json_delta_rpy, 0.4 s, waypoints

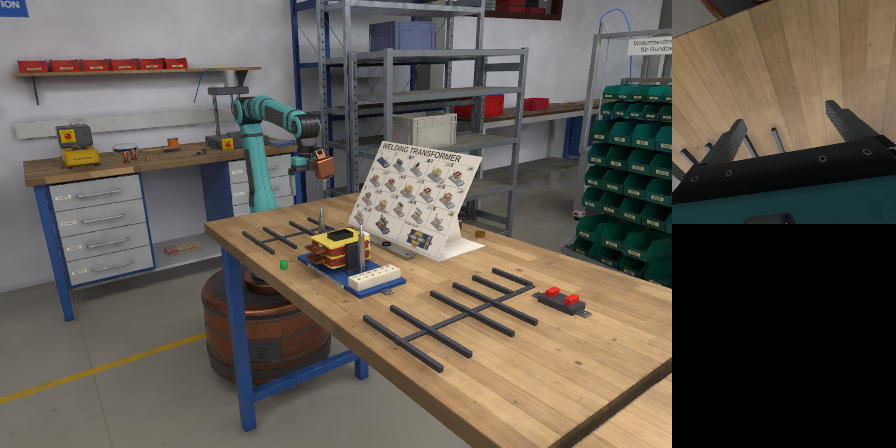R 455 -121 92, 0 0 -100, 30 95 0, 110. Base. Camera 1638 -1263 495, -64 70 -31, 74 67 -3

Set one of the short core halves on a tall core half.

{"arm": {"position": {"x": -0.1, "y": 1.0, "z": 0.2}}, "base": {"forward": 19.9, "left": 69.5, "turn_left": -0.3}}
